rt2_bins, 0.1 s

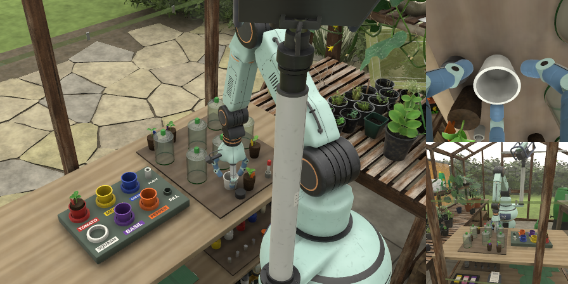R 379 -83 51, 0 0 -100, 79 -61 0, 61, tips 0 -39 146, 33 19 146, -33 19 147. Base. Camera -423 753 1076, 58 -55 -60, -68 -73 1

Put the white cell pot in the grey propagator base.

0 128 128 128 128 128 128 155 128 132 128 125 126 128 131 126 128 128 128 128
